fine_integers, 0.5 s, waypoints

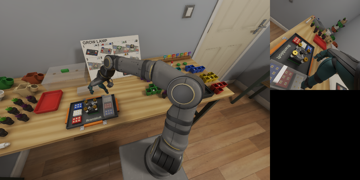R 432 234 115, 0 0 -100, 28 96 0, 75, tips 12 -4 105, 18 83 105, 3 83 105. Base. Camera 16 138 549, 65 -18 -74, -26 -96 0
43201,23433,11488,4416,31055,-64,7466,1242,-445,10457,1797,8275,10542,326,8285,10514,0,0,0

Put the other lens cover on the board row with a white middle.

50981,28464,11483,13992,28105,-36,7490,1253,-420,10429,1814,8344,10515,324,8257,10516,-1,12,4
